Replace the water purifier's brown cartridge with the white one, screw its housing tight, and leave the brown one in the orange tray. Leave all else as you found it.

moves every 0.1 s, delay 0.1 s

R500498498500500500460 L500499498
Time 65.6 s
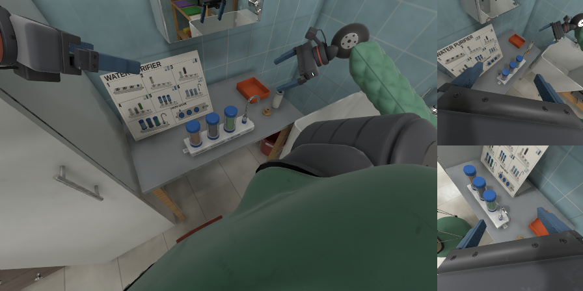C557 R553595388427565521501470596110e663611286 L451542323540559570587500450110e323504217

R496499497499498501500
R491500494497495503500
R482502490494491505500
R475504486491486507500
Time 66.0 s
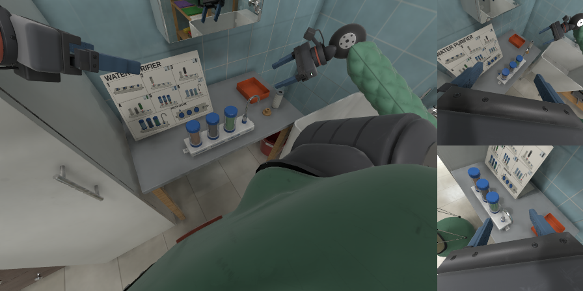C557 R549596386423562513496475597070e663611288 L451542323540559570587500450110e323504218

R467505483490481509500
R464505481491479511500
R462506480493477512500
R461506478496476513500
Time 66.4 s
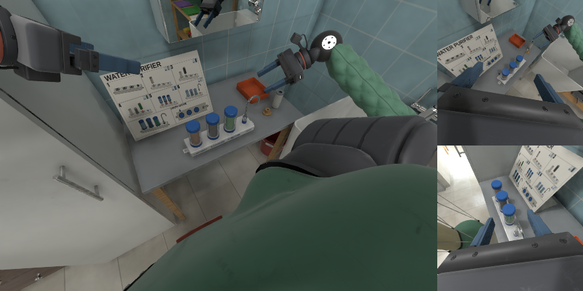C557 R535599379415550482470485594070e660612300 L451542323540559570587500451110e323504217

R460506479500476513500
R459506478503476514500
R458507479507477515500
R456509479512478515500
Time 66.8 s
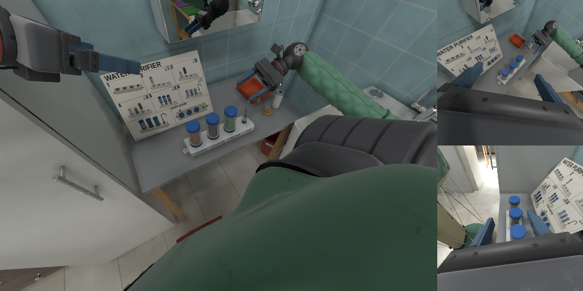C557 R517602371418534454444473578070e653616315 L451542323540559570587500451110e323504217

R455510479517479514500
R454511479522480511500
R458512481525482507500
R462512483527484502500
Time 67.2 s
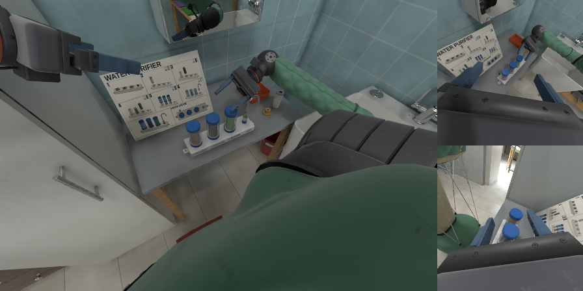C557 R499607362429538441431444547070e642618332 L452542322540559570587500451110e323503217

R468511487527486498500
R473510489526488495500
R478509491524489492500e472491540
R481508493523491491500e462513530
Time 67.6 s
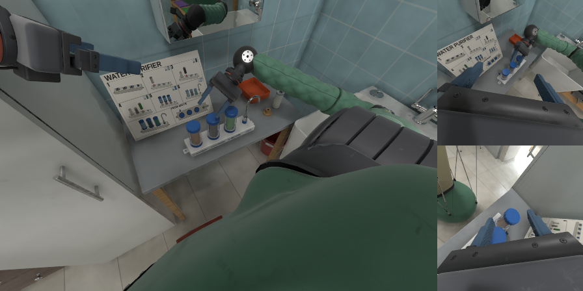C557 R487613358443562446422438512070e634611349 L452542322540559570587500451110e324503217

R482507494522491489500e456518530
R484506495521492488500e458506533
R486505496520493486500e460499535
R488506497520493485500e456500533
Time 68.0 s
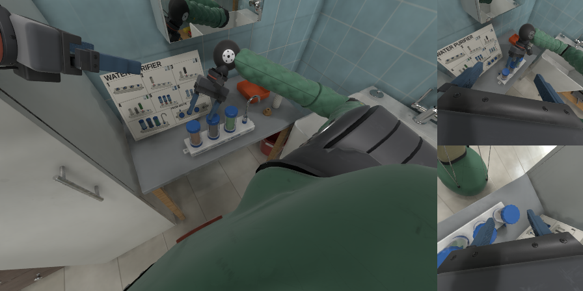C557 R480616356462584462413453485070e618614362 L452542322540559570587500451110e324503217

R489505497520493484500e451503532
R489504498521493483500e446505531
R489503498521494482500
R491501498518495484500e450495527
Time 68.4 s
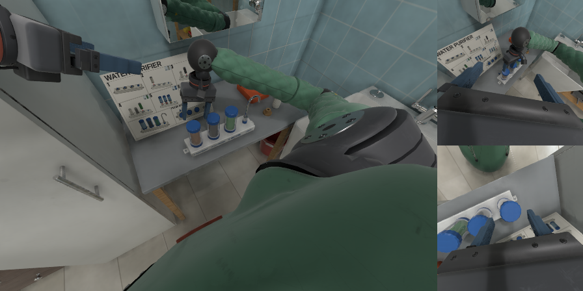C557 R476619356487598487407483466070e597615374 L452542322540559570587500450110e324503217

R494501498514496486500e464485525
R498504499508498492500e483484516
R500508498e496489507
R501507498e502491503
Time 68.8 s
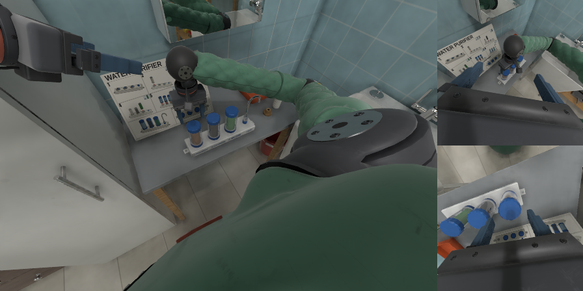C557 R475621356500600500408500462070e590610381 L453542322540559570587500450110e325503217

R500503499500500500500e501491504
Re499495503
hold
hold
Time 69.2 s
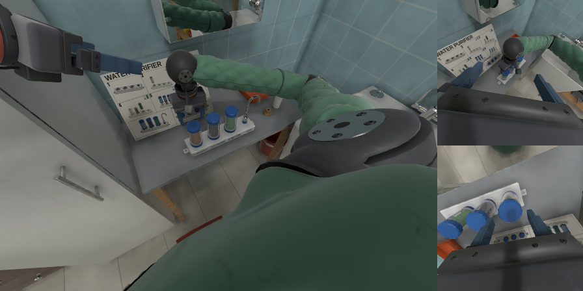C557 R474622356500600500408500462070e590607383 L452542322540559570587500450110e324503217

hold
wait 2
R500498498
R500497497
hold
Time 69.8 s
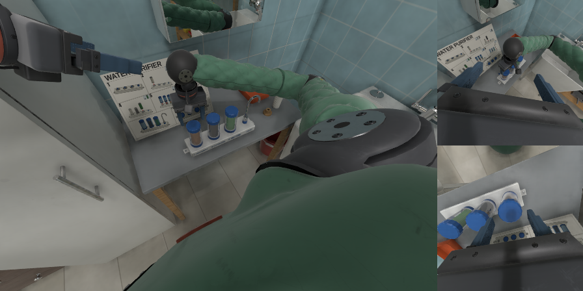C557 R475622355500600500408500462070e590607383 L452542322540559570587500450110e324503217

hold
hold
R500501498500507500500e501494503
R500505498500514500500e504485506
R501509498501524500500e506477508
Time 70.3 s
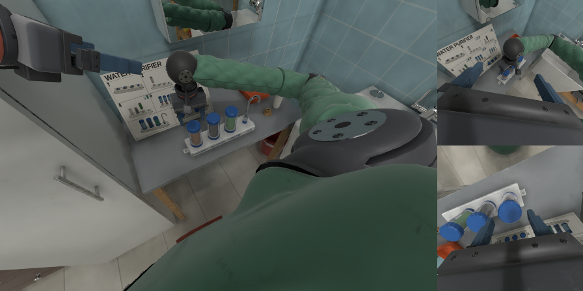C557 R475623355500600500404500471070e591604384 L452542322540559570587500450110e324503217

R501513497500532500500e507475508
R501516497500539500500e505489503
R500518498500542500500e502505497
R500516499500537500500
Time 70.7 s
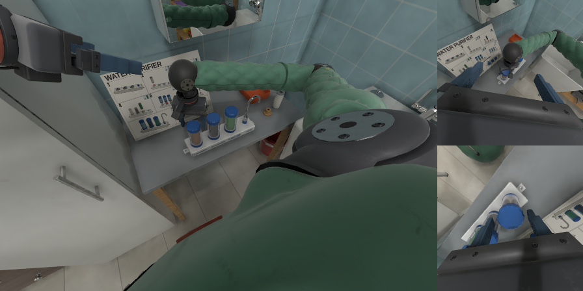C557 R475630355501600500403500523070e594598385 L452542322540559570587500450110e324503217

R500512499500529501500
R500509498500518501500
R500507498500509500500
R499503499
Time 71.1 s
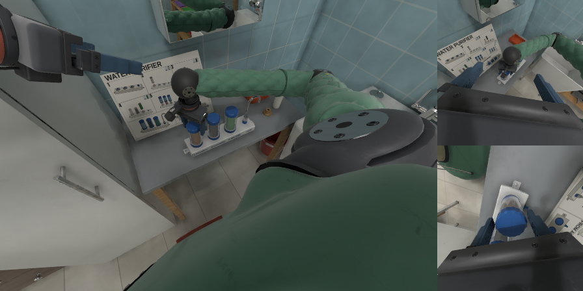C557 R475635355500600500414500551070e595602383 L452542322540559570587500450110e324503217

R499500499501501500500
hold
hold
R500498498500499500460
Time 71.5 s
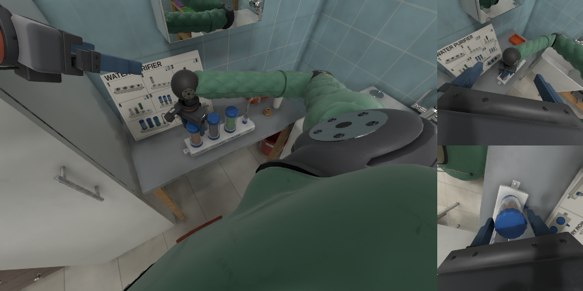C557 R475636355500600500414500552070e595602383 L452542322540559570587500450110e324503217

R500499498500500500460
R500499499500500500460
R501499498500500500460
R501499498500497500490
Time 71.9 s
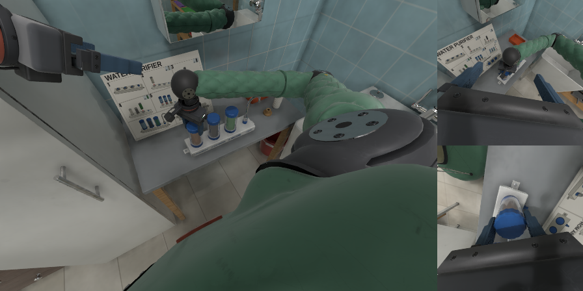C557 R475636355500600500414500551057e595602383 L453542322540559570587500450110e325503217

R501499498500484500490
R501499498500469500490
R501499498500455500500
R501499498500448500500
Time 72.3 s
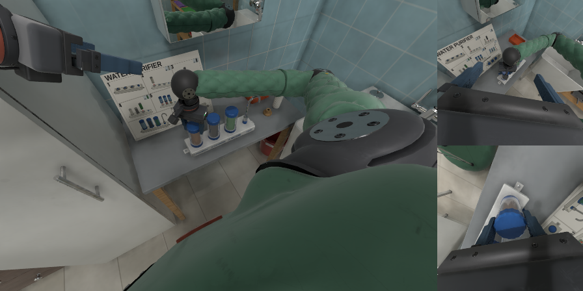C557 R475636355500600500401500516057e596600383 L453542322540559570587500450110e324503217

R501499499500445500500
R500499499500444500500e498488506
R500499498500444500500
R500499498500444500500
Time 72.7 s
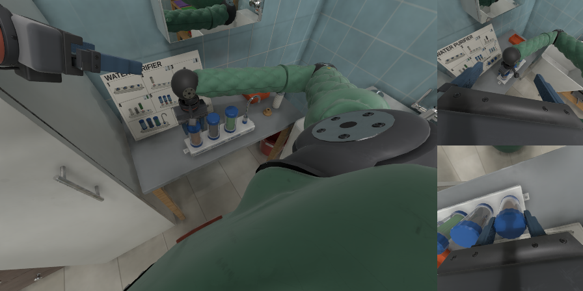C557 R475635355500600500419500441057e596595386 L452542322540559570587500450110e324503217

R500499498500444500500
R500499498500444500500
R499499498500445500500
R499499498500445500500
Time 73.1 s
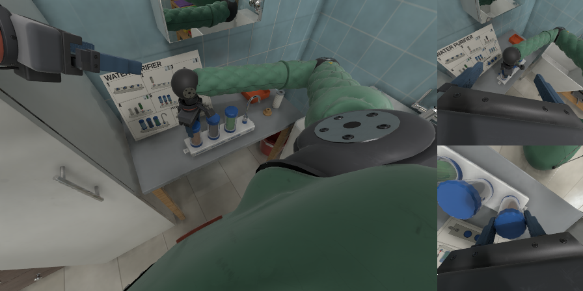C557 R475635355500600500488500401057e596592387 L452542322540559570587500450110e324503217

R499499497500446500500e496491505
R499499497500445500500
R499499497500444500500
R499499496500444500500
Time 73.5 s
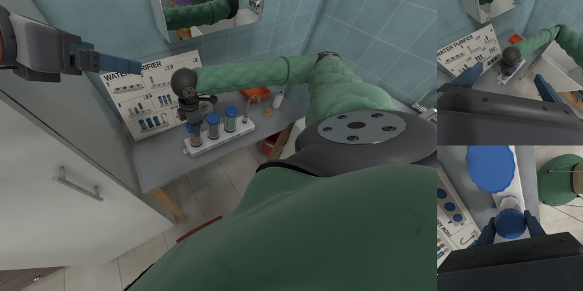C557 R475635355500600500562500422057e596587388 L452542322540559570587500450110e324503217

R499499496500445500500
R499499496500445500500
R500499496500445500500
R500499496500446500500e497493503
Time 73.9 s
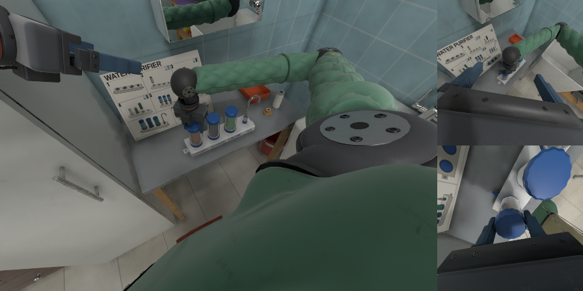C557 R475635355500600500599500490057e595585389 L452542322540559570587500450110e324503216

R500499495500445500500e497491504
R500499495500445500500
R501498495500445500500
R501498496500446500500
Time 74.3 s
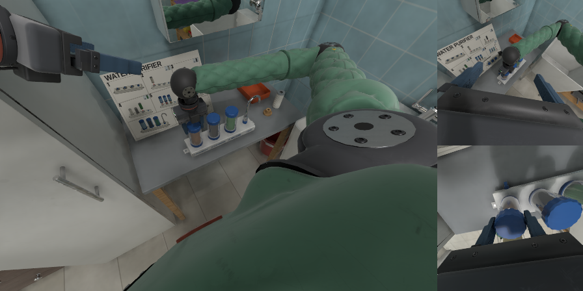C557 R475635355500600500583500556057e595582390 L452542322540559570587500450110e324503216

R501499496500451500500
R501499496500460500500
R502499496500476500500
R502499496500491500500
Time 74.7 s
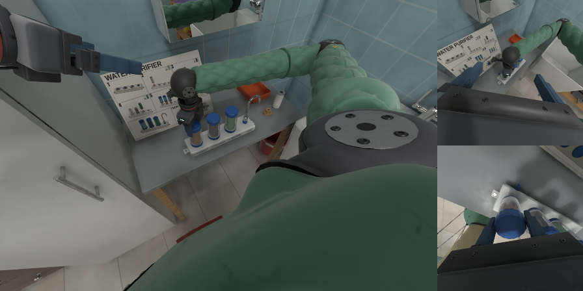C557 R475635355500600500531500595057e595579391 L453542322540559570587500450110e325503217

hold
hold
R500498498500500500500
hold
hold
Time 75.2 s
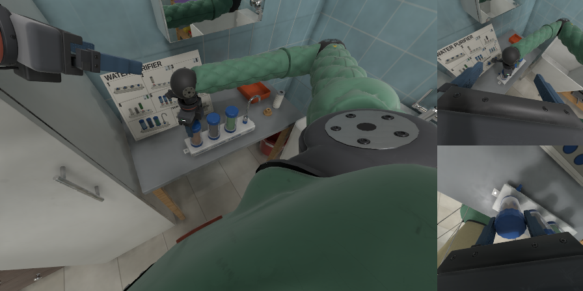C557 R474635355500600500529500596057e595579391 L453542322540559570587500450110e325503217

hold
R500499499500500500500
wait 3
R500499499500500500510
R501499498500501500500
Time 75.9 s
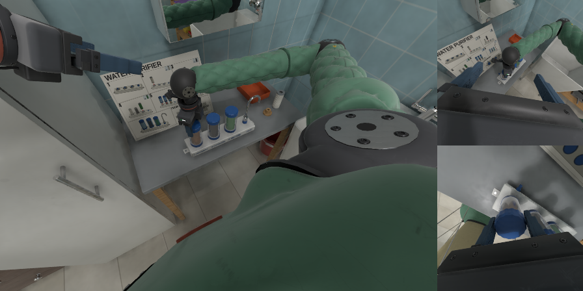C557 R474635355500600500529500596057e595580391 L452542322540559570587500450110e324503217

R502499497500502500500
R501498497500502500500
R500498497500505500500
R500498498500518500500
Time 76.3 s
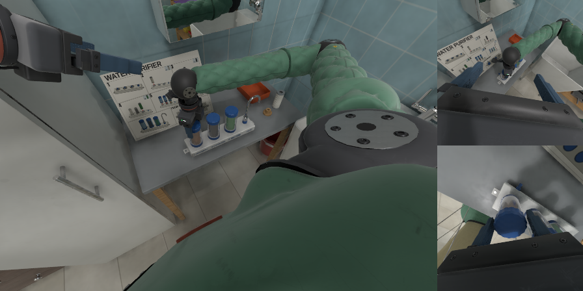C557 R475635355500600500531500595067e595580391 L452542322540559570587500450110e324503217

R500499498500533500500
R500499499500545500500
R500499499500553500500
R500498499500555500500
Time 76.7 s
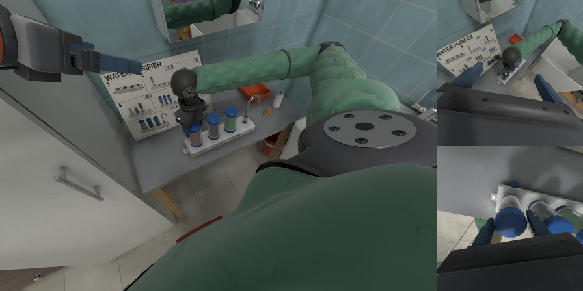C557 R475635355500600500574500567067e596582390 L452542322540559570587500450110e324503217

R499498499501556500500
R499499498501556500500e496507500
R500499498500557500500
R500498499500556500500
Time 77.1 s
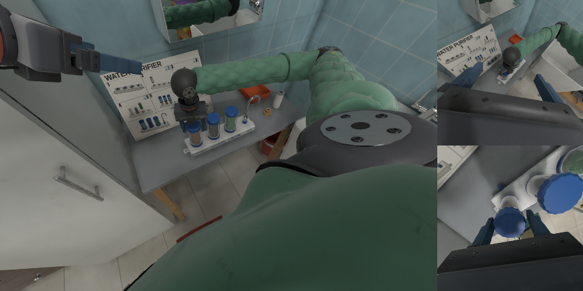C557 R475635355500600500600500493067e595585389 L452542322540559570587500450110e324503217

R500498499500557500500
R500499498500558500500
R500499499500557500500
R500499498500556500500
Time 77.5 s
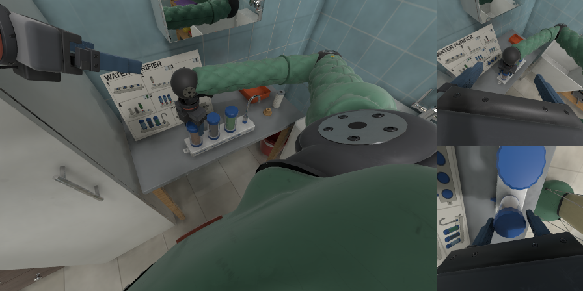C557 R475635355500600500562500421067e596589388 L452541322540559570587500450110e324503217

R499499499500556500500e498507499
R500499499500557500500
R500498499500557500500
R500499498500556500500
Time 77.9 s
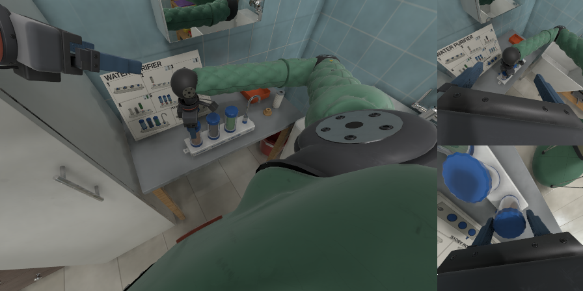C557 R475635355500600500485500401067e596592387 L452542322540559570587500450110e324503217

R500499499500557500500
R500499499500557500500
R499498499500557500500
R499498498500557500500e496511497
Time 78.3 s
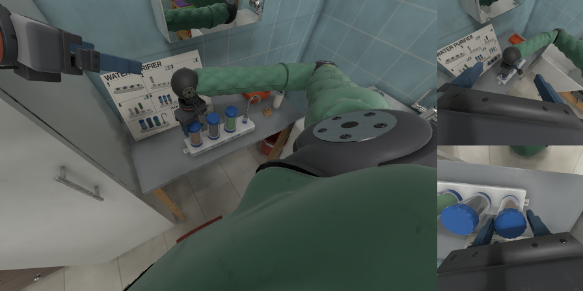C557 R475635355500600500418500443067e595597385 L452542322540559570587500450110e324503217

R500499498500556500500
R500499499500550500500
R500499499500541500500
R500498499500525500500
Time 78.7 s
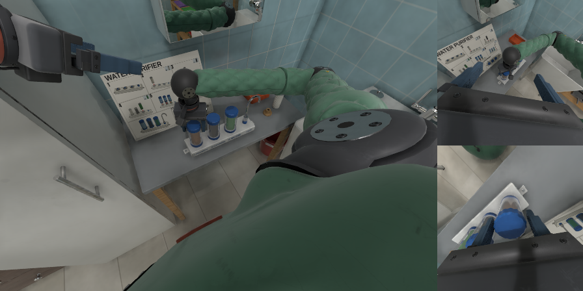C557 R475635355500600500401500515067e595601383 L452542322540559570587500450110e324503217

hold
hold
hold
R500499498501500500460
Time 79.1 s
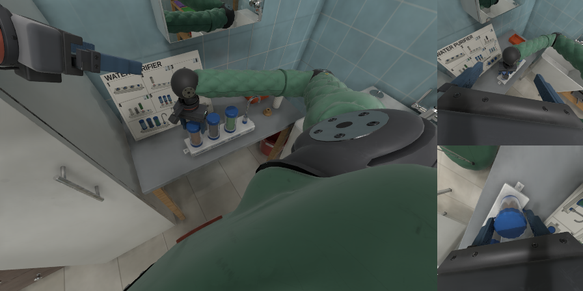C557 R475635355500600500404500529067e595601383 L452542322540559570587500450110e324503217

R500499498501500500460
R500498499500500500460
R500498499500500500490
R500498499500491500490
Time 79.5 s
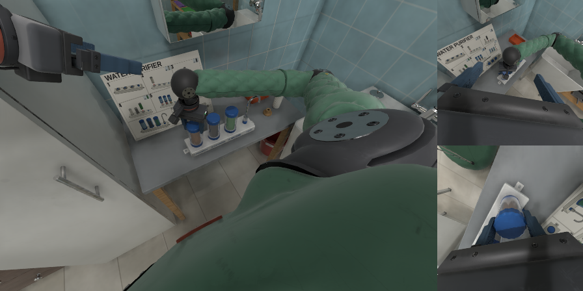C557 R475635355500600500404500529057e595601383 L452542322540559570587500450110e324503217

R500498499500476500490
R500498499500461500500
R500498499500450500500e497489506
R500498499500445500500
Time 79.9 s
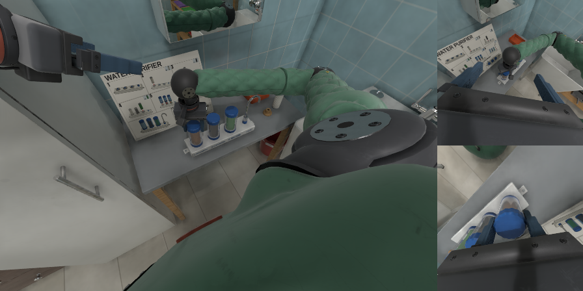C557 R475635355500600500402500479057e595598384 L452542322540559570587500450110e324503217

R500498499500443500500
R499498499500443500500
R499498498500442500500
R499498498500443500500e497490505
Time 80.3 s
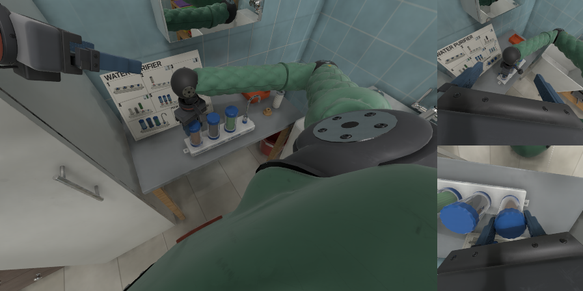C557 R475635355500600500449500414057e595594386 L452542322540559570587500450110e324503217

R499498498500441500500
R499498498500443500500
R499498498500443500500
R499498498500443500500
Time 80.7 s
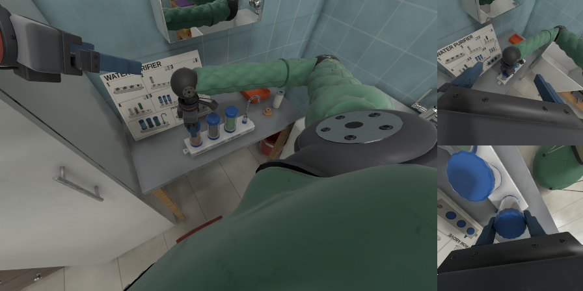C557 R475635355500600500531500405057e595590387 L452542322540559570587500450110e324503217

R499498498500443500500
R499498497500443500500e497490505
R499498497500442500500
R499498497500441500500
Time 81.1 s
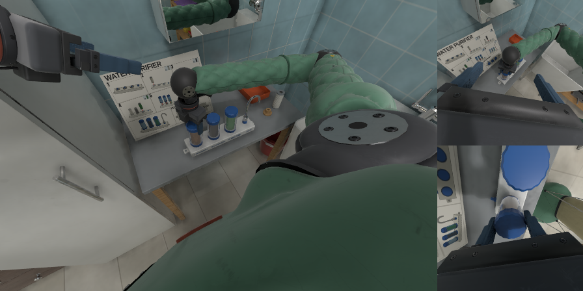C557 R475634355500600500591500459057e595585389 L452542322540559570587500450110e324503217

R499498497500443500500
R499498497500443500500
R500498497500443500500
R500498497500442500500
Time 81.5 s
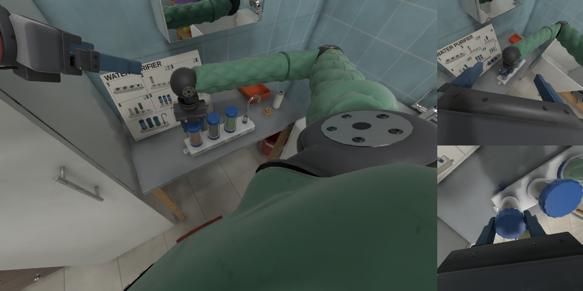C557 R475634355500600500592500539057e595583390 L452542322540559570587500450110e324503217

R500498497500442500500
R500498497500446500500e496493503
R500498497500452500500
R500498497500467500500
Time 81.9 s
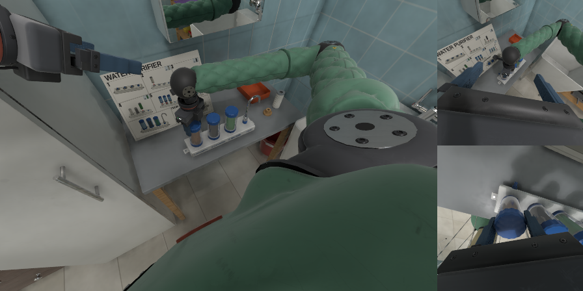C557 R475634355500600500545500589057e595581390 L452542322540559570587500450110e324503217

R500498497500484500500
hold
hold
R500498498
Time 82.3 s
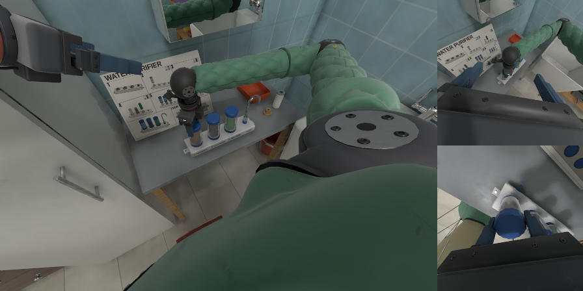C557 R474634355500600500525500597057e595580391 L452542322540559570587500450110e324503217

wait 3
R500498498500501500510
R501498497
R501498497500502500500
R500499498500505500500
R500499499500518500500
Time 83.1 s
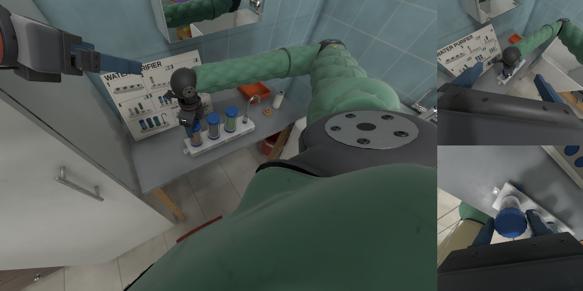C557 R475634355500600500527500596067e595580391 L452542322540559570587500450110e324503217

R500499499500532500500
R500499499500545500500
R500499499500552500500
R500498499500556500500
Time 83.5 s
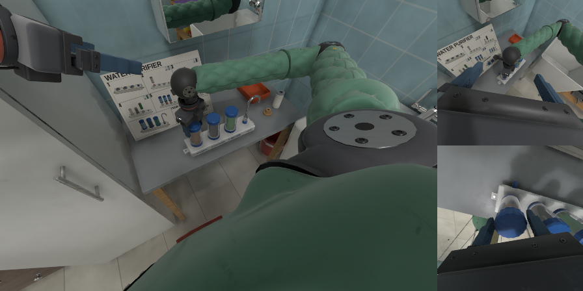C557 R475634355500600500570500571067e595582390 L452542322540559570587500450110e324503217

R500498498500556500500
R500499498501556500500e497507499
R499499499501557500500
R499498499500557500500
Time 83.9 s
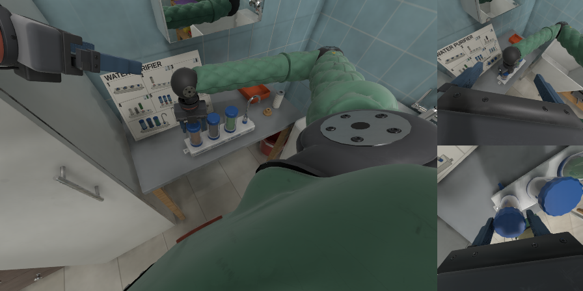C557 R475635355500600500600500498067e595585389 L452542322540559570587500450110e324503217

R500499498500556500500
R500499498500556500500
R500499498500557500500e497508499
R500498499500556500500
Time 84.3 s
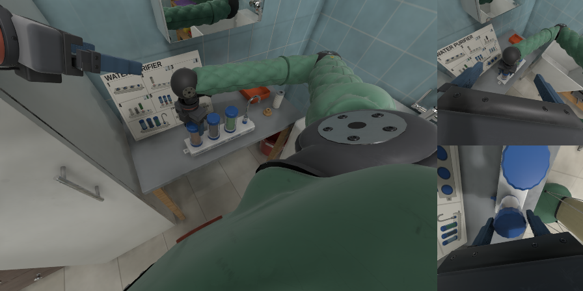C557 R475635355500600500567500426067e596589388 L452542322540559570587500450110e324503217

R500498499500557500500
R500499499500556500500
R500499499500556500500
R500499498500556500500
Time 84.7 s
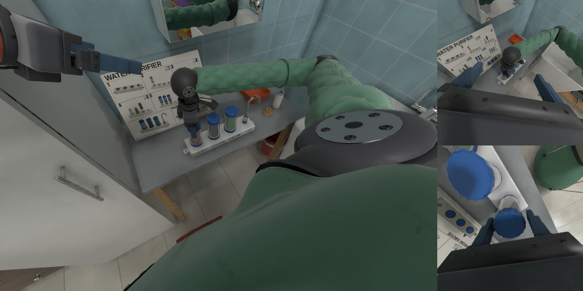C557 R475634355500600500491500400067e596592387 L452542322540559570587500450110e324503217

R500498498500556500500
R500498499500556500500e497509498
R500499499500556500500
R499499499500557500500
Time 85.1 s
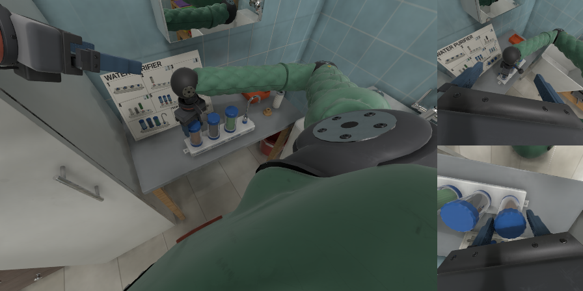C557 R475634355500600500421500438067e595596385 L452542322540559570587500450110e324503217

R499499498500555500500
R500498499500549500500
R501499498500541500500
R500498499500525500500
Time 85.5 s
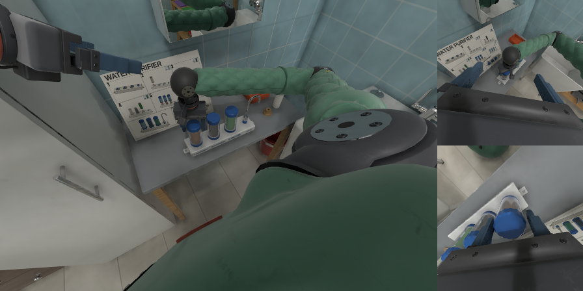C557 R475634355500600500400500508067e595601383 L452542322540559570587500450110e324503217

R500499498
hold
hold
R500498499501500500460
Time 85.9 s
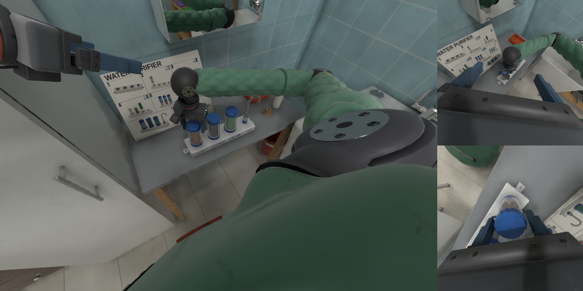C557 R475634355500600500402500522067e595601383 L452542322540559570587500450110e324503217

R500498499501500500460
R500499499500500500460
R500499498500500500490
R500499498500497500490
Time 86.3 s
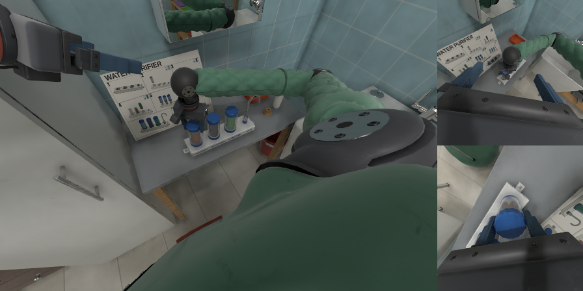C557 R475634355500600500403500522057e595601383 L452542322540559570587500450110e324503217

R500499499500484500490e498495503
R500499498500469500500
R500498498500455500500
R500498499500446500500
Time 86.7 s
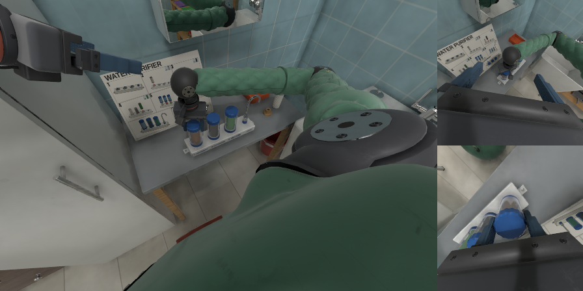C557 R475634355500600500402500483057e595598384 L452542322540559570587500450110e324503217

R500498499500444500500
R500498498500443500500
R500498498500444500500
R499498498500443500500e497489505
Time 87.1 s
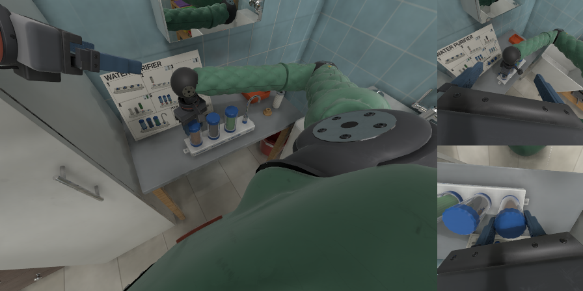C557 R475634355500600500437500423057e595595386 L452542322540559570587500450110e324503217

R499498498500442500500
R499498498500443500500
R499498498500442500500
R499498498500443500500
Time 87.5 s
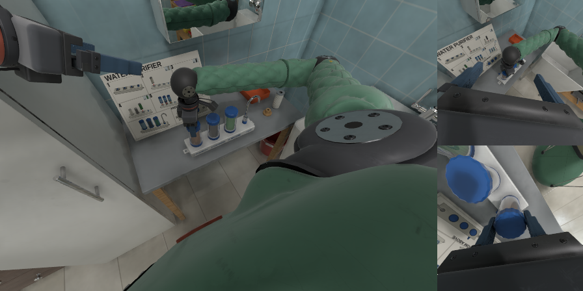C557 R475634355500600500524500403057e595590387 L452542322540559570587500450110e324503217

R499498498500443500500
R499498497500444500500
R499498497500443500500e498491505
R499498497500443500500
